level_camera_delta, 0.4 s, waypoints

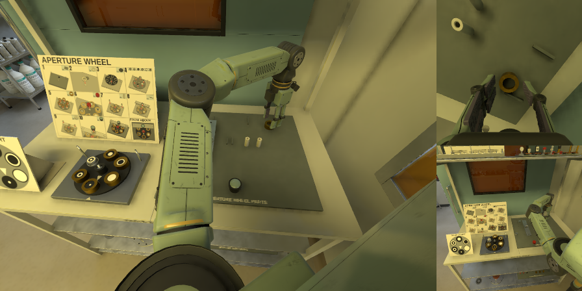R 215 459 566, 0 100 0, -40 0 91, 54. Base. Camera 1309, 0 74 67, 100 0 0

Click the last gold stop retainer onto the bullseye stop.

R500518500500502500500 B500500500
